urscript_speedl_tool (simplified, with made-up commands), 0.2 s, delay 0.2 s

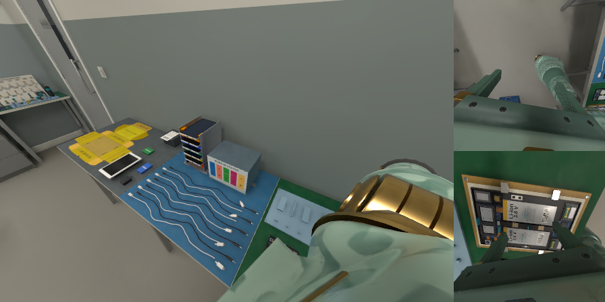R 363 710 77, 0 100 0, -20 0 -98, 92. L -489 369 -108, 0 100 0, 79 0 62, 110. Base. Camera 1657, 0 62 78, 100 0 0

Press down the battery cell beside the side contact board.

right: speedl(in_tool([-0.011, 0.015, 0.000, 0.00, 0.00, -1.60]), a=5)
right: rq_move(0)
left: speedl(in_tool([0.000, 0.000, 0.000, 0.00, 0.00, 0.00]), a=5)
left: rq_move(0)
set_base([0.000, 0.000, 0.00])
